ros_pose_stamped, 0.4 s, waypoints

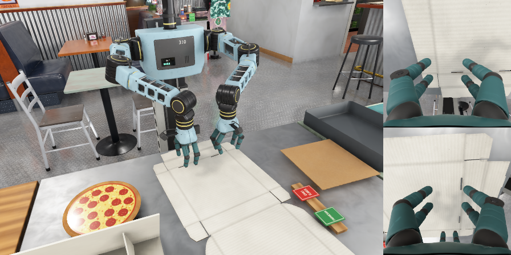R 584 -108 75, -1 0 -100, -100 -7 1, 56, tips 19 -34 131, 19 38 131, -19 38 131, -19 -37 131. L 566 62 66, 0 0 -100, 7 -100 0, 57, tips 19 36 131, 19 -37 131, -19 -37 131, -19 37 131. Base. Camera 1296 -306 622, -83 26 -50, 32 95 -5
right_pose: {position: {x: 0.5835, y: -0.1085, z: 0.0746}, orientation: {x: 0.733, y: -0.681, z: -0.003, w: 0.005}}
right_gripper: {position: 0.0556}
right_thumb: {thumb_x: 0.0186, thumb_y: -0.0342, thumb_z: 0.1311}
right_index: {index_x: 0.0186, index_y: 0.0376, index_z: 0.1314}
right_middle: {middle_x: -0.0186, middle_y: 0.0376, middle_z: 0.1314}
right_ring: {ring_x: -0.0186, ring_y: -0.0372, ring_z: 0.1313}
left_pose: {position: {x: 0.5657, y: 0.0622, z: 0.0662}, orientation: {x: 0.999, y: 0.035, z: -0.003, w: 0.001}}
left_gripper: {position: 0.0566}
left_thumb: {thumb_x: 0.0186, thumb_y: 0.0358, thumb_z: 0.1309}
left_index: {index_x: 0.0186, index_y: -0.0370, index_z: 0.1313}
left_middle: {middle_x: -0.0186, middle_y: -0.0367, middle_z: 0.1313}
left_ring: {ring_x: -0.0186, ring_y: 0.0373, ring_z: 0.1312}
base: {forward: 0.0000, left: 0.0000, turn_left: 0.000}

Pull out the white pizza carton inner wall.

right_pose: {position: {x: 0.5898, y: -0.1052, z: 0.0664}, orientation: {x: 0.733, y: -0.680, z: -0.004, w: -0.003}}
right_gripper: {position: 0.0416}
right_thumb: {thumb_x: 0.0186, thumb_y: -0.0266, thumb_z: 0.1301}
right_index: {index_x: 0.0186, index_y: 0.0268, index_z: 0.1299}
right_middle: {middle_x: -0.0186, middle_y: 0.0268, middle_z: 0.1299}
right_ring: {ring_x: -0.0186, ring_y: -0.0265, ring_z: 0.1298}
left_pose: {position: {x: 0.5656, y: 0.0619, z: 0.0661}, orientation: {x: 0.999, y: 0.037, z: -0.005, w: 0.003}}
left_gripper: {position: 0.0580}
left_thumb: {thumb_x: 0.0186, thumb_y: 0.0375, thumb_z: 0.1308}
left_middle: {middle_x: -0.0186, middle_y: -0.0368, middle_z: 0.1312}
left_ring: {ring_x: -0.0186, ring_y: 0.0372, ring_z: 0.1312}
base: {forward: -0.0001, left: 0.0001, turn_left: 0.000}
